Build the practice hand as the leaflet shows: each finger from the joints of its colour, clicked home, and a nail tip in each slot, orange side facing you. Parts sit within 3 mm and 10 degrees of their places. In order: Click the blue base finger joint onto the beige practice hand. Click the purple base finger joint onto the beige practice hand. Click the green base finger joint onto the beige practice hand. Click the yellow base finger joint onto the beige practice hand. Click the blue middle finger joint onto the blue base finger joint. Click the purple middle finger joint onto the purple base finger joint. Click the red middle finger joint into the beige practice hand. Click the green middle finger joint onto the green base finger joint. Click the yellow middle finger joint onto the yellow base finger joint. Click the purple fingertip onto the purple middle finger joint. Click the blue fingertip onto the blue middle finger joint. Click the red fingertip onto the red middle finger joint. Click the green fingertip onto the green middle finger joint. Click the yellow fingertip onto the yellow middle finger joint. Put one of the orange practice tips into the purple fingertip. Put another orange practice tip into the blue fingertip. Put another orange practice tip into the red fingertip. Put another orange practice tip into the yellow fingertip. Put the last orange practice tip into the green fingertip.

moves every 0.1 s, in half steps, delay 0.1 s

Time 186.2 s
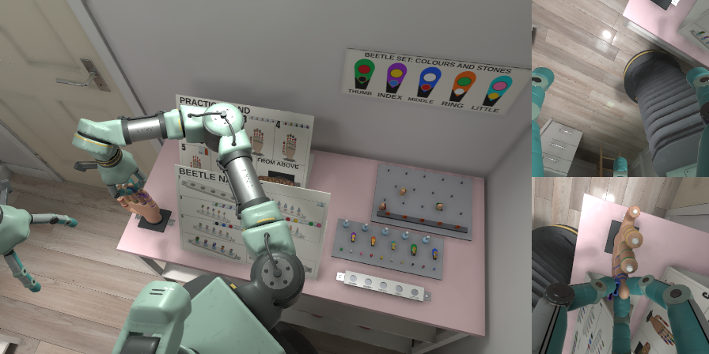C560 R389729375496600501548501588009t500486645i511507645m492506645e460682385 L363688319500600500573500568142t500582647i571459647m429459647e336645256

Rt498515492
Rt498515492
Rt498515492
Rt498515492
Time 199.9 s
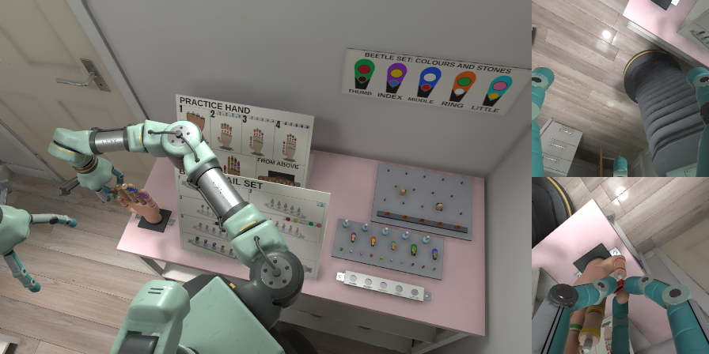C560 R368743380500600500481500598012t500487646i511507646m486508647e439683375 L363688318500600500573500568142t500582647i571459647m429459647e336645256

R502504496504510496500
R501508494505518492500
R501514494505516492500
R501516494504510496500
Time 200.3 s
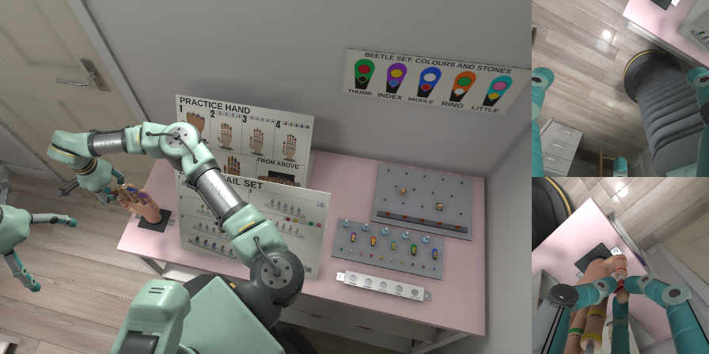C560 R368745380503600502487498599012t500487646i511507646m486508647e438683374 L363688319500600500573500568142t500582647i571459647m429459647e336645256

R502516496
R502514498
R504512500
R504510500
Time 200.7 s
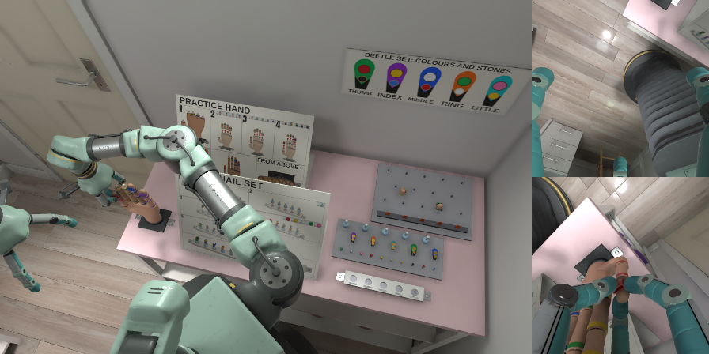C560 R368748380504600503490498599012t500487646i511507646m486508647e436685373 L363688318500600500573500568142t500582647i571459647m429459647e336645256

R504506500
R502504498
hold
hold
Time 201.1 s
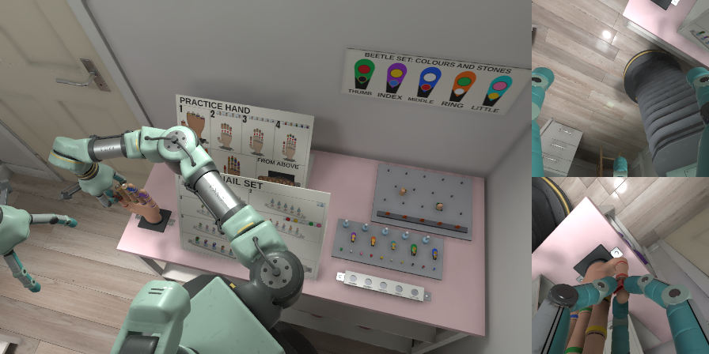C560 R368749380504600503490497599012t500487646i512507646m486508647e436685373 L363688318500600500573500568142t500582647i571459647m429459647e336645256

Rt499513493i487493492m518488489
Rt499517491i482490488m522485485
R504508500t499517491
R504514500t499517491
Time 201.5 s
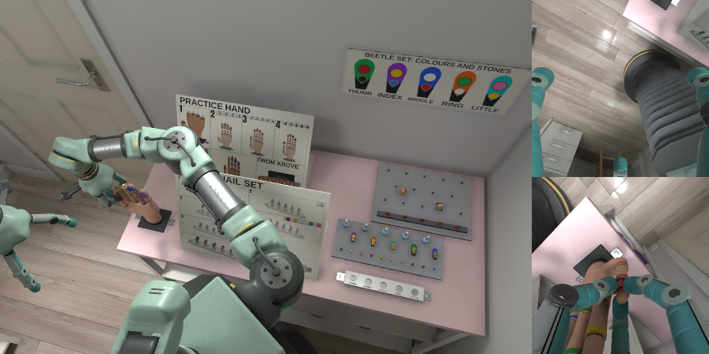C560 R368749380504600503490497599011t500488646i511506645m487508647e436686373 L363688318500600500573500568142t500582647i571459647m429459647e336645256

R504520500t499517491
R504522500t499517491
R504520500t499517491
Rt499517490i484492490
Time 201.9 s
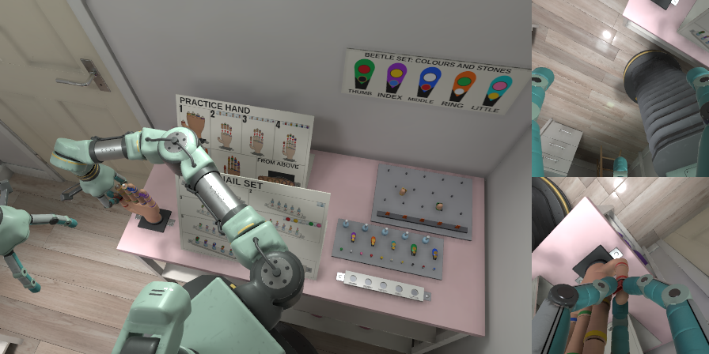C560 R368751380504600503490497599010t500488646i510506645m487508646e436687373 L364688318500600500573500568142t500582647i571459647m429459647e336645256

R502502498t498517490
R502496498t498517491
R502494498t498517491
Rt498517491
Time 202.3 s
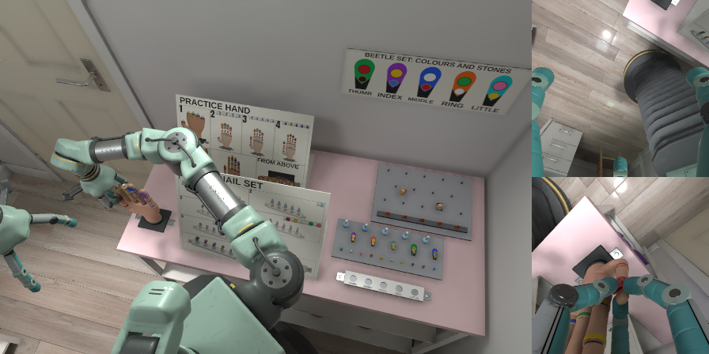C560 R368750380504600503490497599010t500488646i510506645m487508646e436687373 L363688319500600500573500568142t500582647i571459647m429459647e336645256

Rt498517491
Rt498517490
Rt498517491
Rt499513493i488493493m517489489
Rt500504498i496498498m506496497
Rt500499500i501500500m499500500
Rt500498500i502501500m498501500
Rt500497500i502501500m498501500
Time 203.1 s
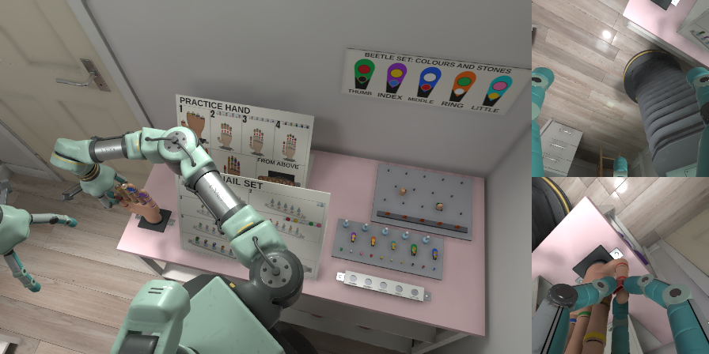C560 R368750380504600503490498599013t500487646i512506645m485508647e436686373 L363688318500600500573500568142t500582647i571459647m429459647e336645256

Rt500496500i503502500m497502500
Rt500493500i505503501m496502500
Rm497501500
Ri503502501m499501500
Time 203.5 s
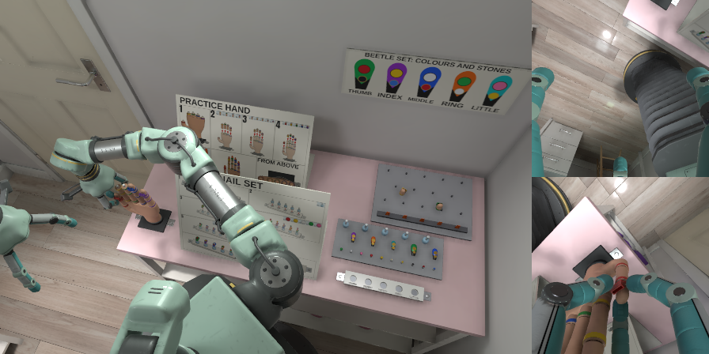C560 R368750380504600503490497599022t500482647i515508646m482510647e436686373 L363688318500600500573500568142t500582647i571459647m429459647e336645256

Ri502502501
R502494500
R502478500i501501500
R502454500
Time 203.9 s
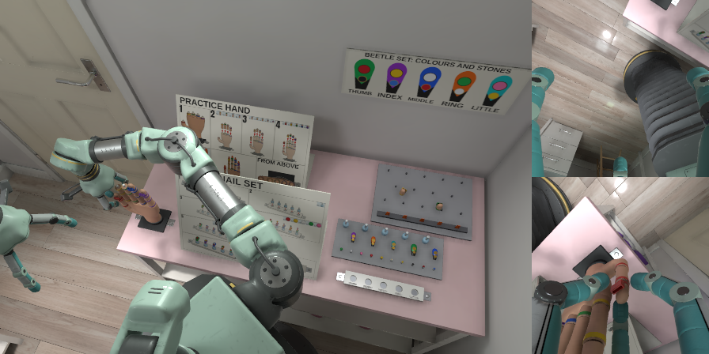C560 R368750380504600503490498599027t500478646i518511647m481511647e436686373 L363688318500600500573500568142t500582647i571459647m429459647e336645256

R498424504500502500500
R495400510500506500500
R501396516500518500500
R513404515500528500500e497452490
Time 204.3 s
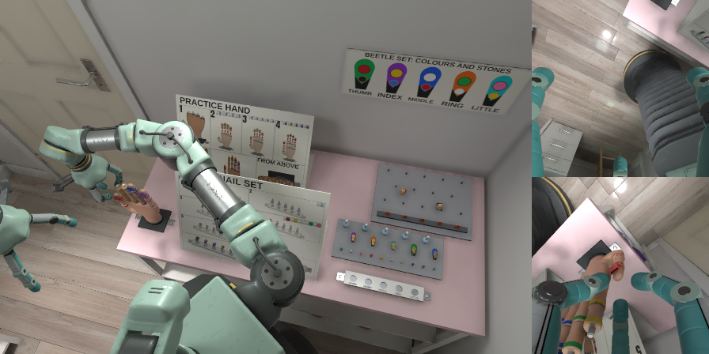C560 R367738381504600503492497600028t500478647i519511647m481511647e436679372 L363688319500600500573500568142t500582647i571459647m429459647e336645256

R543414512500540500500e525458512
R573420512500548500500e557460531
R609424510500554500500e595462550
R633428508500554500500e617466556
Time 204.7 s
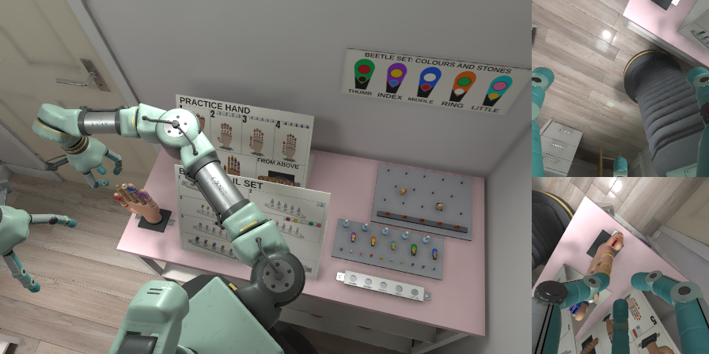C560 R374723384504600502515497599028t500478647i519511647m481511647e440671374 L363688318500600500573500568142t500582647i571459647m429459647e336645256

R649436505500554500500e633474554
R657444504500554498500e639480546
R661456502500554498500e640488538
R663464502500554498500e643498529
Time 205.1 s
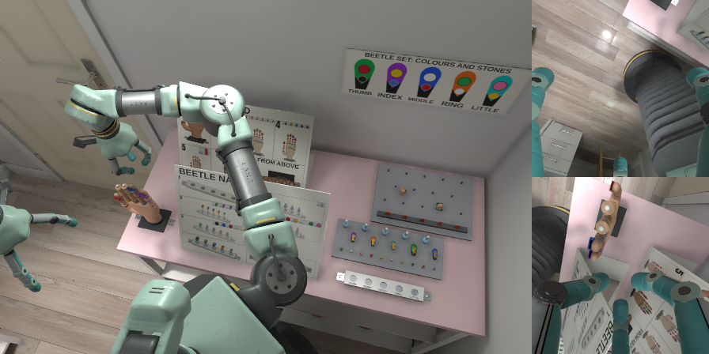C560 R399713385504600501546497589028t500478647i519511647m481511647e463665383 L364688319500600500573500568142t500582647i571459647m429459647e336645256

R663474502500554498500
R665482503500556498500
R665488503500556498500
R665494503500554498500
